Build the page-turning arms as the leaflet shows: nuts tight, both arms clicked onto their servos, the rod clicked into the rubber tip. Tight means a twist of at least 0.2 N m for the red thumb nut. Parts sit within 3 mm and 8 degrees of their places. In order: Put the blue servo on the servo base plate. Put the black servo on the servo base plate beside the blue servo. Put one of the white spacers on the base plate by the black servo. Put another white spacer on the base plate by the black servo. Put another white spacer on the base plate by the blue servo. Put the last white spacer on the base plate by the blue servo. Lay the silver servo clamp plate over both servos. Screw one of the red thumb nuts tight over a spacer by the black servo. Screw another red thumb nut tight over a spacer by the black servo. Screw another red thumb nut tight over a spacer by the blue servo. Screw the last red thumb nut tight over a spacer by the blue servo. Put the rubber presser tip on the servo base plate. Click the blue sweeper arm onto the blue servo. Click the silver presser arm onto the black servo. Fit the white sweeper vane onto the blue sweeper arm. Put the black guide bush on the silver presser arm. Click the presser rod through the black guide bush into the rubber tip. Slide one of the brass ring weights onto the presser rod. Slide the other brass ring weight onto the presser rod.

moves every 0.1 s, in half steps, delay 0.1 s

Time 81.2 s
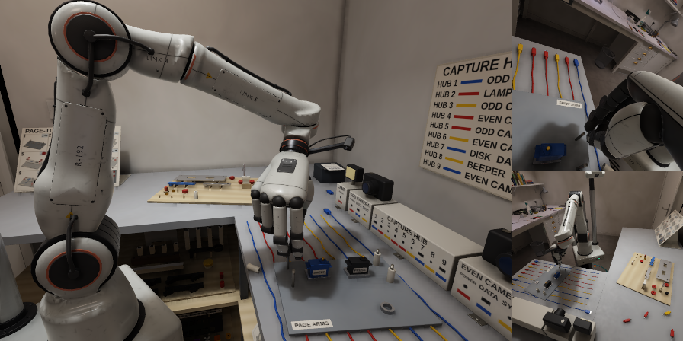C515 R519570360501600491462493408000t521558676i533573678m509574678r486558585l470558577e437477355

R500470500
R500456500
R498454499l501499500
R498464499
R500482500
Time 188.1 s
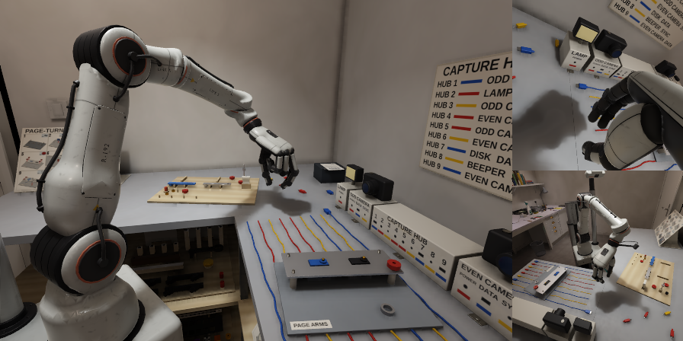C515 R515565456500600500594500466034t521538677i533594678m509594678r486557594l470556584e434480372

R446500592502480501500
R447500590502480501500
R449500591504480502500
R448498593504480502500
R450498589502480501500
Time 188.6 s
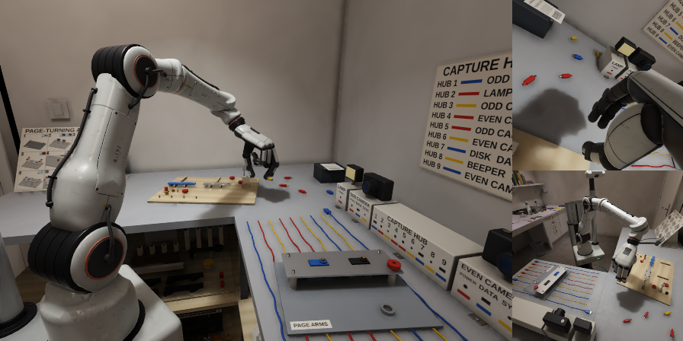C515 R500565482500600499599500484034t521538677i533594678m509594678r486557594l470556584e433484384

R450500589502480501500
R453504584504482502500
R454506580504482500500
R458510573503484499500
R461516568502486501500
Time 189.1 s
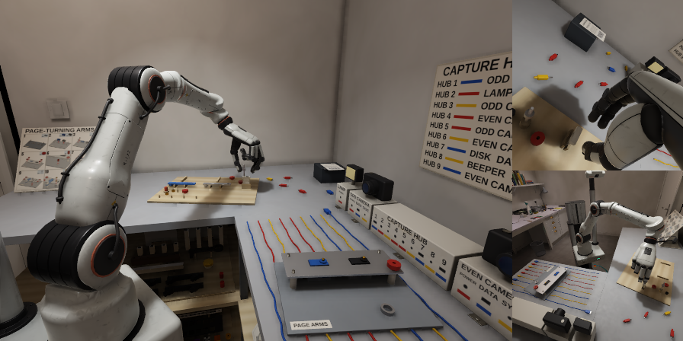C515 R486567505500600499600500501034t521538677i533594678m509594678r486557594l470556584e431492398

R466524561504486502500
R473530553504488500500
R481536537503492499500
R488542523502494501500
R495530511
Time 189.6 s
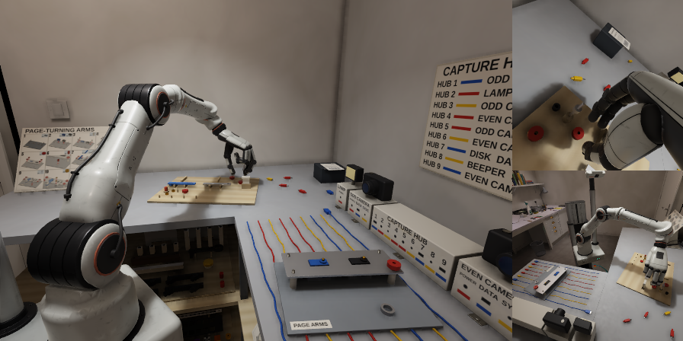C515 R478575520500600499599500511034t521538677i533594678m509594678r486557594l470556584e430500409

R499512502
hold
R502498496
hold
R504510500
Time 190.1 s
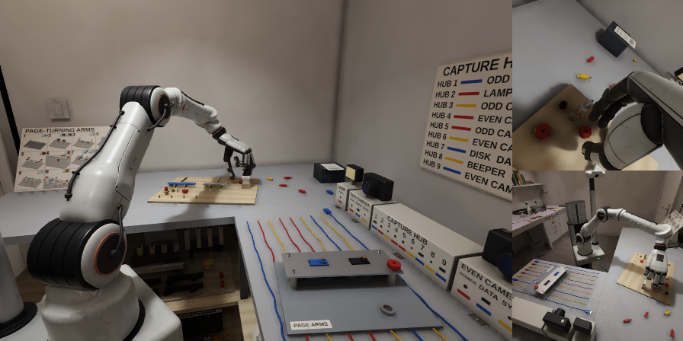C515 R477578521500600500599500512034t521538677i533594678m509594678r486557594l470556584e430501410

R508522506
R508532506
R504532502
R501520498
R499506497
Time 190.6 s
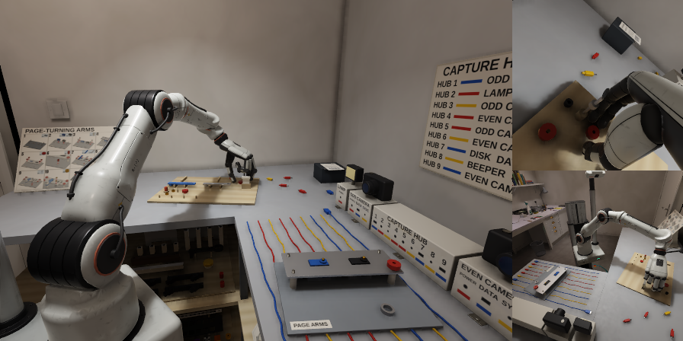C515 R479585522500600499599500512034t521538677i533594678m509594678r486557594l470556584e430504412

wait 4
R502498496
Ri501500499
hold
hold
Ri500500501
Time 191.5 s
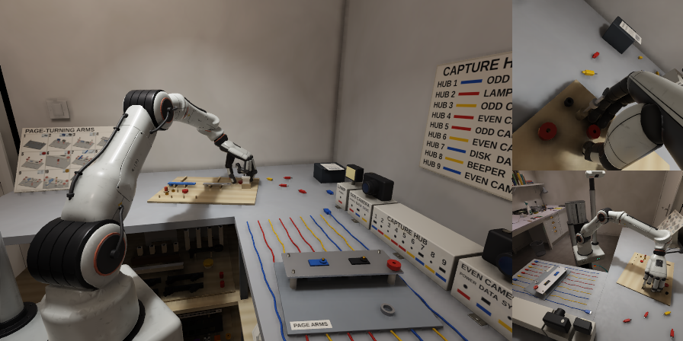C515 R479586522500600500599500512034t521538677i534594677m509594678r486557594l470556584e430504412

Rt500501500
Rt500505500i499498500m500496500
Rt500506500i499494500m500495500
Rt500505500m500495500
Rt500505500i500495500m500495500
Rt500504500i500494500m500495500
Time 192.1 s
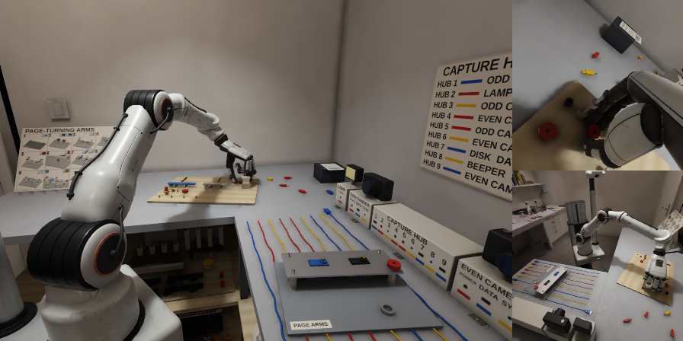C515 R479586522500600500599500512023t521545677i533589678m509588678r486557594l470556584e430504412

Rt500505500i500494500m500494500
Rt500502499i500499499m500499499
Rt500507497i500498498m500498498r500500498l500500499
Rt501512496i499496498m499496497r500500496l500500496
Rt501514496i499494498m499494497r500500496l501500496
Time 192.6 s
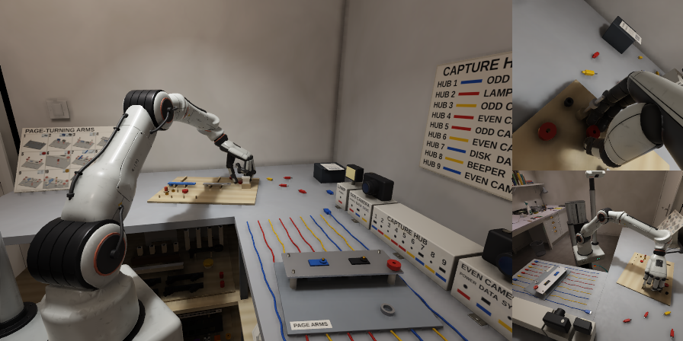C515 R479586522500600500599500512017t522547676i534586678m509586678r486557592l470556583e430504412

Rt501512497r500500496l501501496
Rm500494498r500500496l501501496
Rr500501496
Rt499510497r500501496l500501497
Rr500501496l500501497
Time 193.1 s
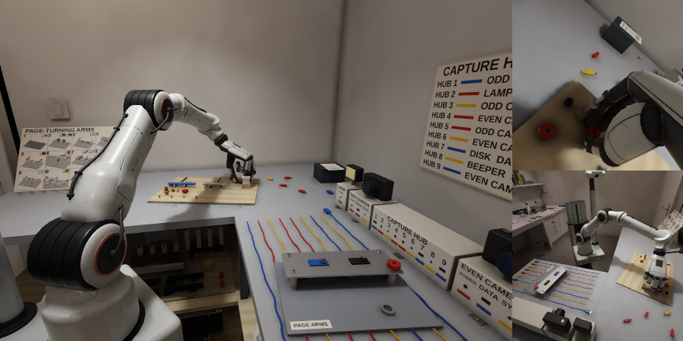C515 R479586522500600500599500512015t523549676i534585677m508585678r486558586l470557577e430504412

R502490496
R502466496t499509498r499501497l500501497
R505442491500498500500t499507498i499496499m500495498r499501497
R509430482500494500500t498506498m500496498r499502498l500501498
R518430469500490500500i499497499r500502499
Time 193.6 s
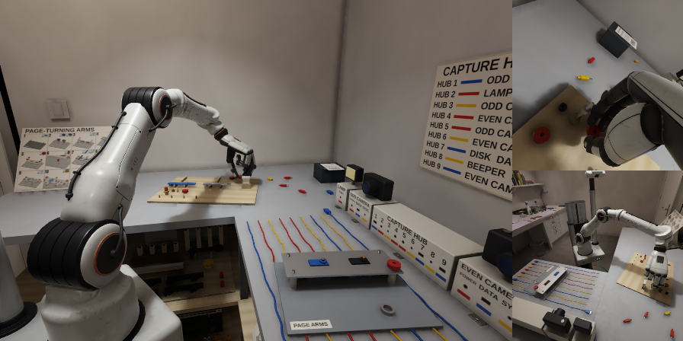C515 R480577521500600500599500513016t522548676i534585677m508585678r486559580l469559573e430502410

R530438450500484500500t499507498r500502499
R541452433502478501500t499509498m500495499
R548468419502474501500t500511497i499496499m500495498
R552482412500472500500i499495499m500494498
R554492408500470500500
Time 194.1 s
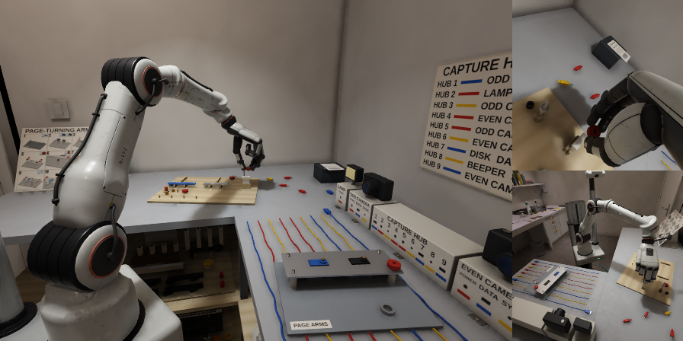C515 R490565505500600500594500533016t522548676i534585678m508585678r486561580l469559572e432488392

R555496407500470500500
R555498407500470500500
R555498409500470500500
R556498408500470500500
R555496407500470500500
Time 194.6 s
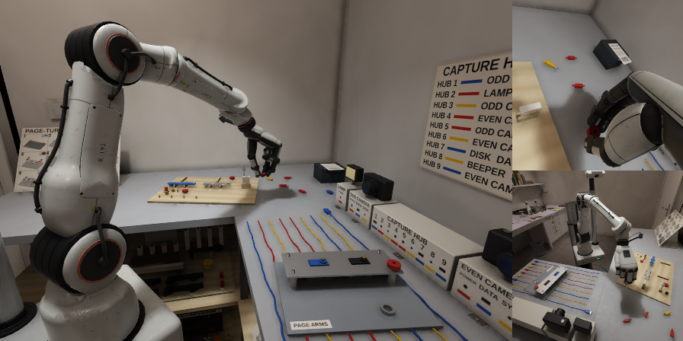C515 R505565480500600499580500559016t522548676i534585678m508585678r486561580l469559572e432479370

R552496412502472501500
R550498416500472500500
R550498416499472502500
R551498418499472502500
R552498416500472500500
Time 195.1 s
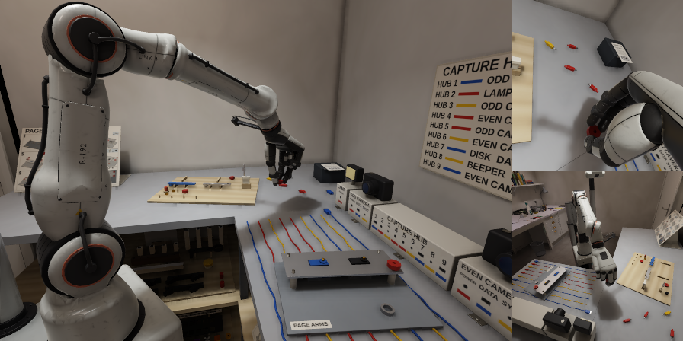C515 R520564457500600500561500579016t522548676i534585678m508585678r486561580l469559572e431476358

R551498414500472500500
R555498411500470500500
R555498411500468500500
R555500411499468502500t498510497i499494498
R555500409497470501500
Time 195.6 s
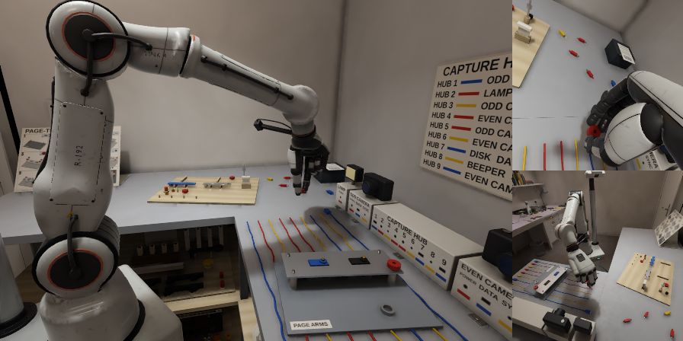C515 R535564433501600501536499593016t522548676i534585678m508585678r486561580l469559572e436477355

R555500409497470501500
R556500408497468501500
R555500409497468501500
R555500409497468501500
R555500409497470501500
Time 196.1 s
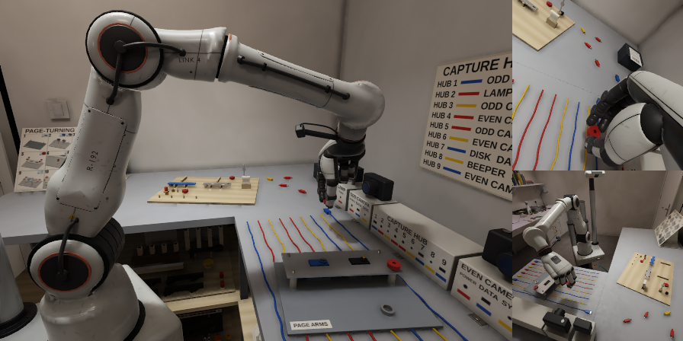C515 R551564408502600501507499600016t521548676i534585678m508585678r486561580l469559572e451481354

R555502409496470503500
R555504411496470503500
R552506416497470501500
R546510423497472501500
R542518432496476503500
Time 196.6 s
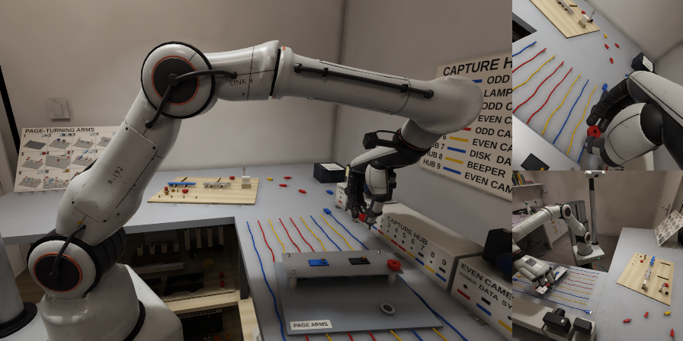C515 R566565384502600502479499598016t521548676i534585678m508585678r486561580l469559572e472492349

R532528447496482503500
R521538464496488503500
R510530480496492500500
hold
hold
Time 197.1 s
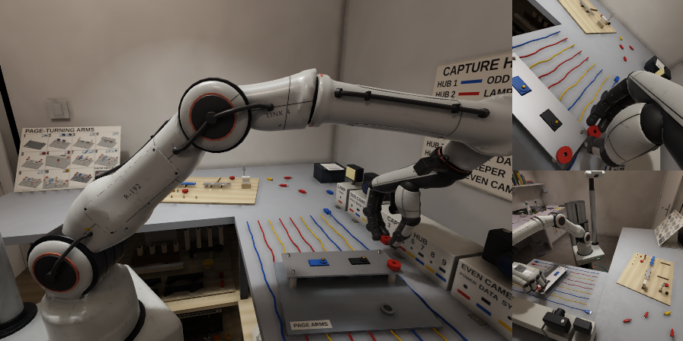C515 R573572373501600501466500594016t521548676i534585678m508585678r486561580l469559572e485503345

R497498501t500510497
hold
hold
R495498502
hold
R497498501
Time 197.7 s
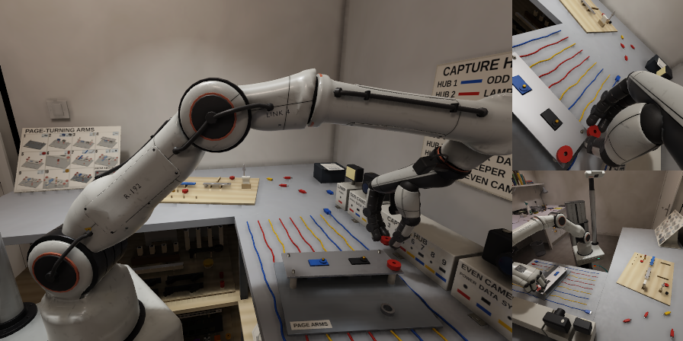C515 R573572373501600500466500594016t521548676i534585678m508585678r486561580l469559572e485503346

hold
hold
R492504498502500501500
R486510497
R483512494501500503500
R484510496
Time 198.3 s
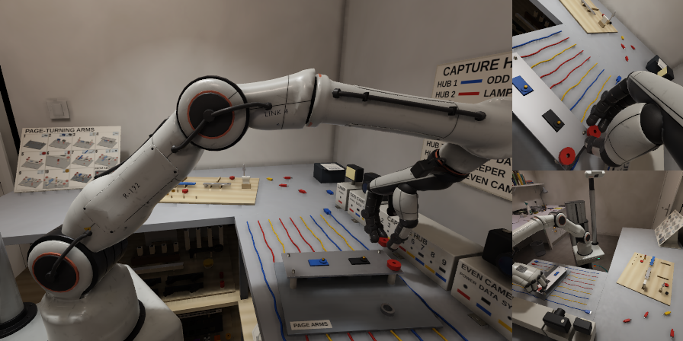C515 R571574373501600501466500594016t521548676i534585678m508585678r486561580l469559572e484502345

R491508500502500501500
R496504503
R498504504
R498504504
R497504501
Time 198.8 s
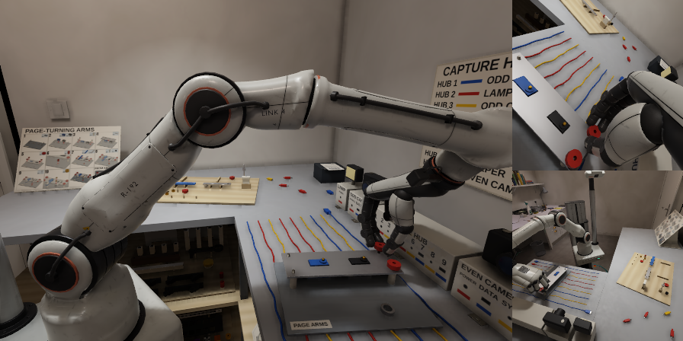C515 R570576373500600501466498594016t521548676i534585678m508585678r486561580l469559572e484502345

R498506499
hold
hold
R498500499500516500500
R496500498500532500500
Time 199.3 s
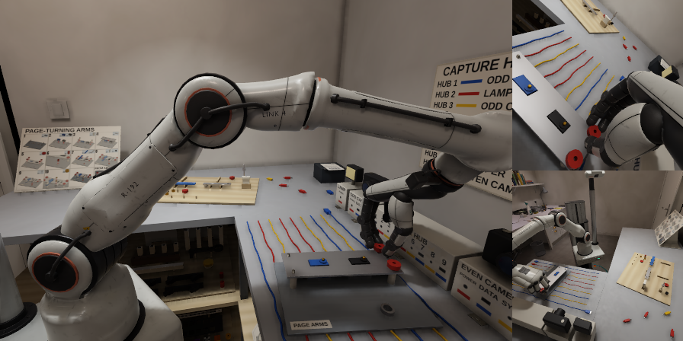C515 R570577374499600502468498595016t521548676i534585678m509585678r486561580l469559572e482501345

R496502498500536500500
R496500498500534500500
R496500498498522499500
R498502499499508497500
R498502499t502510497i498494498m500493497
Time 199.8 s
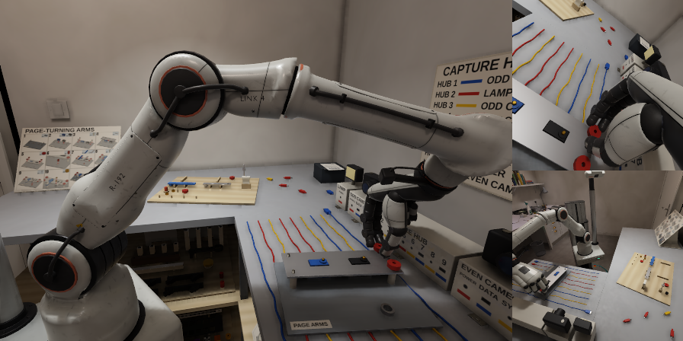C515 R570577373499600501493499600016t521548676i534585678m509586678r486561580l469559572e476495344

hold
Rt501508498i499496499m500495498
Rt500503500i500498500m500499500
Rt499500500i501500500m500501500
Rt499499500i500501500m500502500
Rt499498500i500502500m500502500
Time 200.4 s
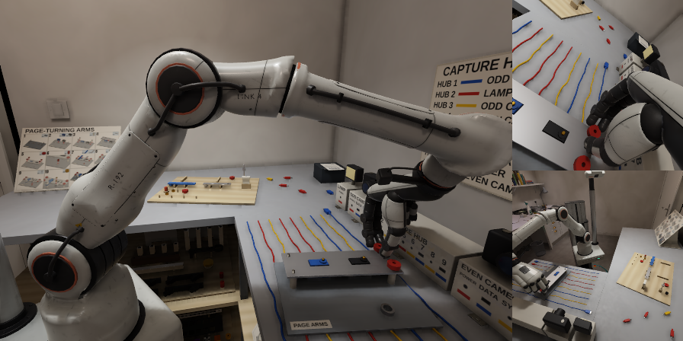C515 R570577373500600502494498600018t521547676i535586678m508586678r486561580l469559572e476495344

Rt500497500i500503500m500502500
R498498499t500498500m500502500
hold
R496498500r500500501l500500501
R483498503t500499500i499501500r500497504l500499502
R470496502r500497509l501497507
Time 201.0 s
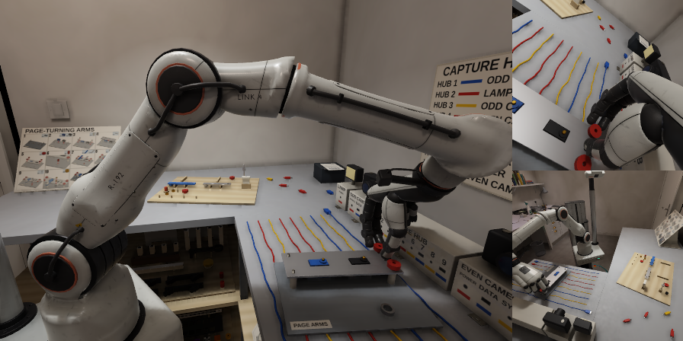C515 R570578373500600501494499600023t521544676i535589678m508589678r486561580l469559572e475495344

R467496490
R476498477r500500504l501499505
R511498483r500500502
R543498495l500500502
R564500499m500493498
